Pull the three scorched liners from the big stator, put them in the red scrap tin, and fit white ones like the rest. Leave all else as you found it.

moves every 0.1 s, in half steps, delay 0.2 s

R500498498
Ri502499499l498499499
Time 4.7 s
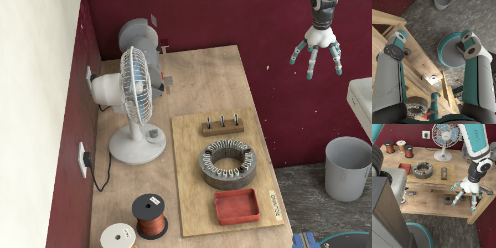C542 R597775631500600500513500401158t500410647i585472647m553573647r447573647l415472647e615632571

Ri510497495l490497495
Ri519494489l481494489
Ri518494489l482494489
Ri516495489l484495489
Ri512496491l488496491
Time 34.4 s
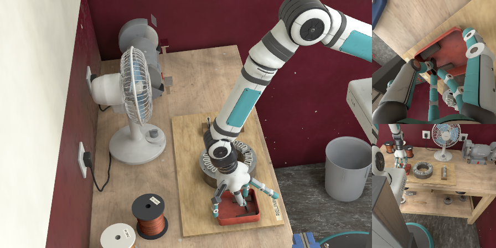C542 R518802501525597503490500600017t500484647i589471645m509512647r489513647l401468641e557656510

Rt500503498m497498498r503498498
R502496502t500501500m500499500r500499500
Rt500499500m500501500r500501500
Rm500501500r500501500
Rt500499500m500501500r500501500
R502496502t500499500i502500499m501501500r499501500l499500499
R504488502500500506500t500495499i503499499m503505499r497504499l498499499
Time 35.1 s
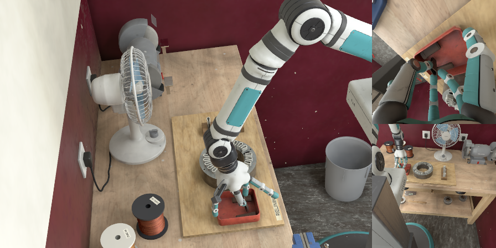C542 R518802501525597503490500600020t500482647i589471645m510514647r488515647l401468641e557656510

R504476504499500516500t500492499i513496493m505507499r496507499l495498496
R506456506496500526500i516495491r497506500l489496492
R505446514496500532500i515495490r498503500l492497494
R505456538498500528500i511496491l492497493
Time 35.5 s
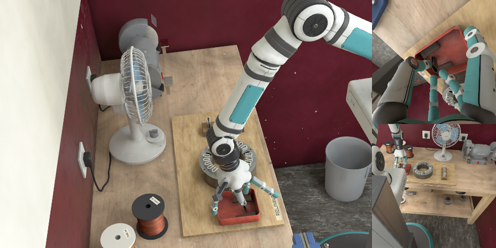C542 R518799501517598502490500600031t500476646i597469641m513518646r486519646l399467639e563649511

R505474567499500516500i507498494l494498494
R503490594500500506500i505498495
R504496613i503499497l497499497
R505498621
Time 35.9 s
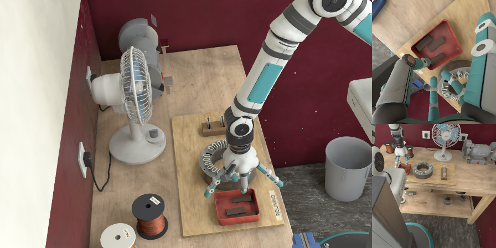C542 R518791511501600500490500600036t500474646i610464631m515521647r485521646l390464631e569640519

R507498621l499500499
R507498619
R505498619
R505500619500502500500
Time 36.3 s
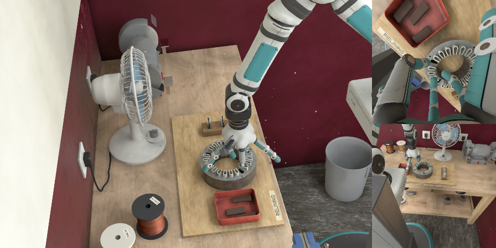C542 R519791537500600500490500600036t500474646i612463629m515521647r484521646l388464629e570640533

R503500619
R505498619
R505498619
R505498619
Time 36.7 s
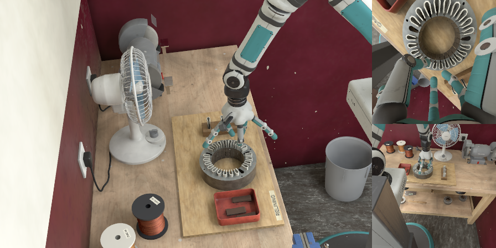C542 R519791562500600499491501600036t500474646i612463629m515521647r484521646l388464629e571643546

R505502617
R504510605
R504520585
R504526552
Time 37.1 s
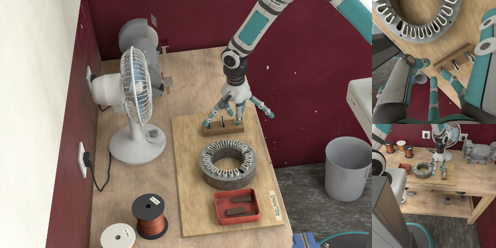C542 R520791588500600499491501600036t500474646i612463629m515521647r484521646l388464629e572648559

R502526522
R502514504
R502502498
hold
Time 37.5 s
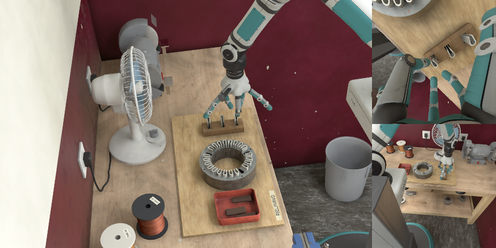C542 R520797598501600499491501600036t500474646i612463629m515521647r484521646l388464629e570653564

R502498498
hold
hold
R502498498
R502498496
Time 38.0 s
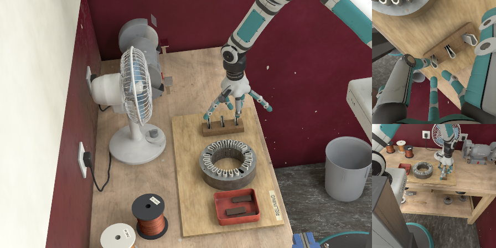C542 R520797598501600500491500600036t500474646i612463629m515521647r484521646l388464629e570653564

hold
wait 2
R500504498r500501500
R500512498t500503499i498501502m498497499r502498499l500500501
R500518498t500501500i501500500m499499500r501500500l499500500
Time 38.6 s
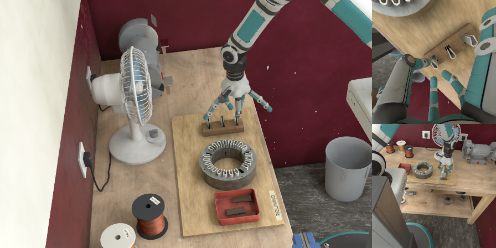C542 R520797597500600500491500600036t500474646i612463629m515521647r484521646l388464629e570653564

R502520498t500501500l500500501
R502516498t500504499i498501502m498497499r502498499l503501503
R502512500t500502500i499500500m499498500r501499500l501500500
R504508500t500503501i500500499m497496501r502497501
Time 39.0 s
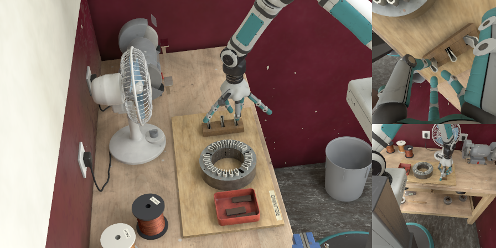C542 R520801597501600500491501600034t500475646i613463629m514520646r485520646l387464629e568656565

R504504498t500503501i502499498m498497501
R502500498t500504501m497496500r502497501
Rt500505500m496495499r503496500
Rt500505500m496495500r503495500
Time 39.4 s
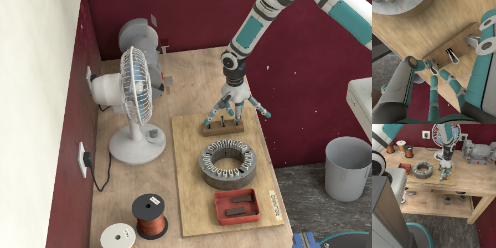C542 R520803597501600500491501600026t500479647i613463629m512516647r487518647l391465633e568657565

Rt500506500m497496500r503495500
Rt500502499m499499499r501498499
Rt500505497i498501502m498497497r503496497l497499497
Rt500508495i494502505m496495496r505494495l501500500
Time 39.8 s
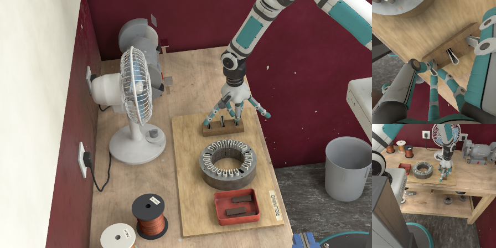C542 R520803597500600500491500600018t500483648i613463629m509513648r489515648l392465633e568657565

Rt500507496l504501503
Ri494502505l505502504
Ri494502505l503501502
R502496498i494502505l501501501
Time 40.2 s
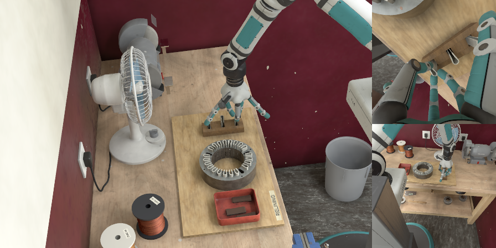C542 R520803597500600500491500600017t500484647i608465633m509512646r489515647l397466637e568657565

R502486498i494502504
R502472500i494502504l499500499
R502448500i494502504r505495497
R502430498i493502504
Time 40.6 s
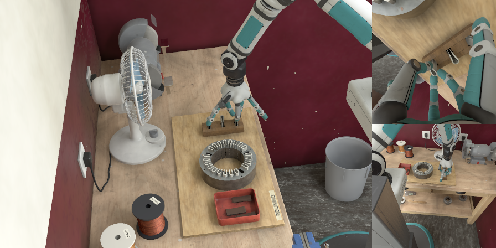C542 R520801597500600500491500600017t500484646i601467638m509512646r489515647l400468640e569655565

R499422492502498500500i493502504
R495428484500492500500i493502504
R482450469500478500500
R472472450500466500500
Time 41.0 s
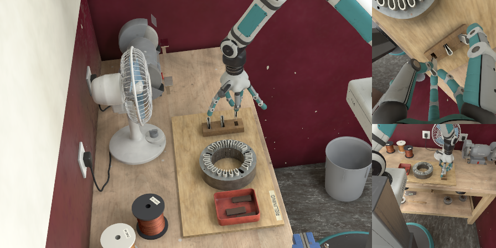C542 R519787596500600500489500599017t500484646i594469643m509512646r489515647l405469643e575645559

R459488429500452500500
R450496414500442500500
R447500406500436500500
R445498406500434500500
